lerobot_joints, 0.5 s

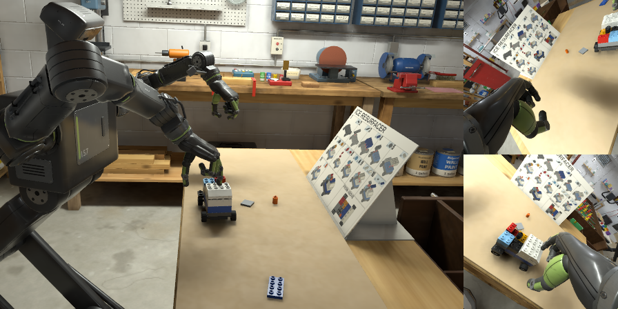R joints 129 23 -118 122 75 -52 84, 415 -2 128, 0 0 -100, 92 40 0, 49, tips 15 3 125, 15 90 126, 6 43 74, -10 41 65, -21 39 59. L joints 102 100 -76 118 98 -77 4, 359 424 184, 0 -1 -100, -97 26 0, 12, tips 17 -28 107, 17 -66 108, 7 -44 74, -10 -40 66, -22 -39 59. Torso joints 323. Base. Camera 710 -975 563, -21 92 -33, 97 24 5
{"right_j1.pos": 129.1, "right_j2.pos": 22.6, "right_j3.pos": -118.0, "right_j4.pos": 122.1, "right_j5.pos": 75.3, "right_j6.pos": -51.8, "right_j7.pos": 83.7, "right_grip.pos": 51, "right_thumb_x.pos": 15.1, "right_thumb_y.pos": 2.9, "right_thumb_z.pos": 124.6, "right_index_x.pos": 14.8, "right_index_y.pos": 89.9, "right_index_z.pos": 125.9, "right_middle_x.pos": 6.0, "right_middle_y.pos": 43.4, "right_middle_z.pos": 74.3, "right_ring_x.pos": -9.8, "right_ring_y.pos": 40.7, "right_ring_z.pos": 65.3, "right_little_x.pos": -21.4, "right_little_y.pos": 38.5, "right_little_z.pos": 58.9, "left_j1.pos": 102.5, "left_j2.pos": 100.1, "left_j3.pos": -76.3, "left_j4.pos": 117.6, "left_j5.pos": 98.0, "left_j6.pos": -76.9, "left_j7.pos": 4.4, "left_grip.pos": 13, "left_thumb_x.pos": 17.3, "left_thumb_y.pos": -27.7, "left_thumb_z.pos": 106.9, "left_index_x.pos": 17.4, "left_index_y.pos": -66.0, "left_index_z.pos": 107.7, "left_middle_x.pos": 6.6, "left_middle_y.pos": -43.7, "left_middle_z.pos": 74.2, "left_ring_x.pos": -10.1, "left_ring_y.pos": -40.0, "left_ring_z.pos": 66.0, "left_little_x.pos": -21.6, "left_little_y.pos": -38.9, "left_little_z.pos": 59.3, "t1.pos": 323.4, "forward.pos": 0.0, "left.pos": 0.0, "turn_left.pos": 0.0}

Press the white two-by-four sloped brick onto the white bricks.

{"right_j1.pos": 128.0, "right_j2.pos": 22.5, "right_j3.pos": -118.6, "right_j4.pos": 122.3, "right_j5.pos": 73.5, "right_j6.pos": -51.6, "right_j7.pos": 84.7, "right_grip.pos": 51, "right_thumb_x.pos": 15.1, "right_thumb_y.pos": 2.7, "right_thumb_z.pos": 124.6, "right_index_x.pos": 15.5, "right_index_y.pos": 89.4, "right_index_z.pos": 126.4, "right_middle_x.pos": 6.0, "right_middle_y.pos": 43.4, "right_middle_z.pos": 74.4, "right_ring_x.pos": -9.8, "right_ring_y.pos": 40.2, "right_ring_z.pos": 65.4, "right_little_x.pos": -21.4, "right_little_y.pos": 38.6, "right_little_z.pos": 58.9, "left_j1.pos": 102.5, "left_j2.pos": 100.1, "left_j3.pos": -76.2, "left_j4.pos": 117.7, "left_j5.pos": 97.9, "left_j6.pos": -76.9, "left_j7.pos": 4.4, "left_grip.pos": 13, "left_thumb_x.pos": 17.3, "left_thumb_y.pos": -27.6, "left_thumb_z.pos": 106.9, "left_index_x.pos": 17.3, "left_index_y.pos": -66.4, "left_index_z.pos": 108.1, "left_middle_x.pos": 6.6, "left_middle_y.pos": -43.8, "left_middle_z.pos": 74.0, "left_ring_x.pos": -10.2, "left_ring_y.pos": -39.9, "left_ring_z.pos": 66.0, "left_little_x.pos": -21.4, "left_little_y.pos": -38.9, "left_little_z.pos": 59.4, "t1.pos": 323.4, "forward.pos": 0.0, "left.pos": 0.0, "turn_left.pos": 0.0}
